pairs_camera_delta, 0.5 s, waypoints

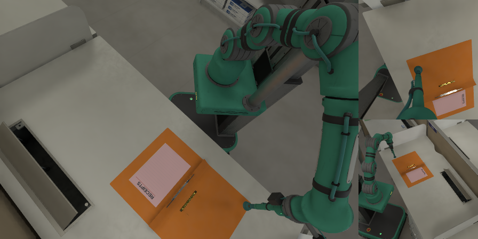R 254 326 689, -27 39 88, -73 51 -45, 40. Camera 782, 15 -39 -91

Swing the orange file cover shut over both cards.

position x=+7 y=+11 z=+15 rotation rx=+4.3 ry=-1.7 rz=+0.2
